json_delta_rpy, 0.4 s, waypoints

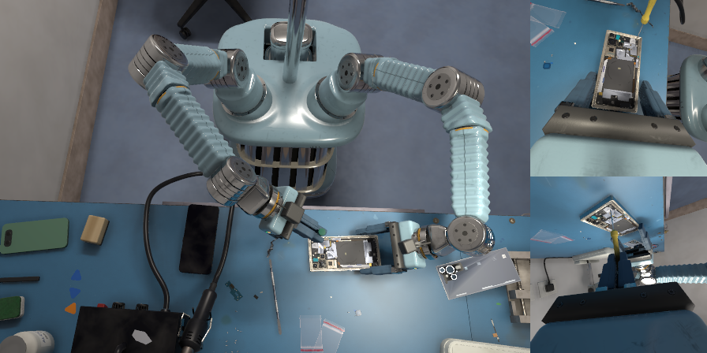R 581 37 103, 31 78 -54, -93 37 1, 8. L 601 156 23, 4 -74 -67, -100 -6 0, 77. Camera 754 -78 930, -34 0 -94, -3 100 1

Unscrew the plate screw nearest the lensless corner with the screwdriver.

{"right": {"position": {"x": -3.2, "y": 0.0, "z": -0.3}, "rotation": {"roll": -0.4, "pitch": -0.8, "yaw": -32.7}, "grip": 0.00}, "left": {"position": {"x": 0.1, "y": -0.3, "z": -0.1}, "rotation": {"roll": 0.1, "pitch": -0.2, "yaw": -0.5}, "grip": 0.72}}
